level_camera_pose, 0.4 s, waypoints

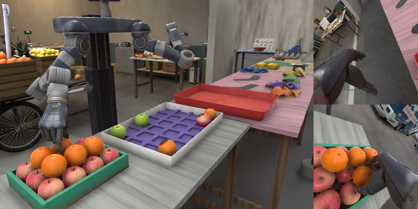R -313 352 650, 0 100 0, 13 0 -99, 43, tips 15 6 125, 15 85 126, 6 45 63, -10 43 56, -22 42 51. L 154 188 1732, 0 100 0, -32 0 -95, 96, tips 15 12 123, 21 -106 124, 4 -106 125, -13 -107 122, -28 -104 102. Base. Camera 1257, 0 31 95, 100 1 0
R422588413500600500513500401043t500500500i500500500m500500500r500500500l500500500 L539547683500600500468500405096t500500500i500500500m500500500r500500500l500500500 B500500500

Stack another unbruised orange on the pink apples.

R423581414500600500514500401053t500493500i501509500m500499505r500500503l501498503 B501500499
